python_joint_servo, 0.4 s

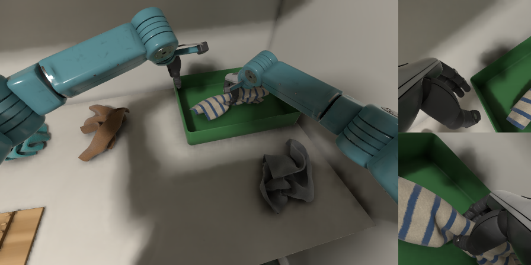R joints 77 17 -71 57 48 -53 28, 697 -115 44, 2 0 -100, 97 25 2, 11, tips 14 35 124, 22 60 124, 4 62 125. L joints 86 19 -73 84 37 -83 79, 648 66 173, 11 -14 -98, -96 -25 -7, 37, tips 15 -21 124, 21 -73 126, 4 -73 125. Torso joints 252. Base. Head 0 52. Camera 166 0 520, 62 0 -78, 0 -100 0
right.servo_j([1.341, 0.291, -1.234, 0.988, 0.837, -0.925, 0.491])
right.gripper.move(0.011)
right.move_thumb(0.014, 0.035, 0.124)
right.move_index(0.022, 0.060, 0.124)
right.move_middle(0.004, 0.062, 0.125)
left.servo_j([1.506, 0.325, -1.269, 1.474, 0.652, -1.450, 1.370])
left.gripper.move(0.037)
left.move_thumb(0.015, -0.021, 0.124)
left.move_index(0.021, -0.073, 0.126)
left.move_middle(0.004, -0.073, 0.125)
torso.move(0.252)
base.move(0.000, 0.000, 0.000)
head.move(0.000, 0.901)

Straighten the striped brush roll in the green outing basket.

right.servo_j([1.368, 0.299, -1.219, 1.011, 0.844, -0.955, 0.490])
right.gripper.move(0.000)
right.move_thumb(0.018, 0.058, 0.114)
right.move_index(0.020, 0.045, 0.119)
right.move_middle(0.005, 0.056, 0.122)
left.move_thumb(0.015, -0.020, 0.124)
left.move_index(0.021, -0.073, 0.125)
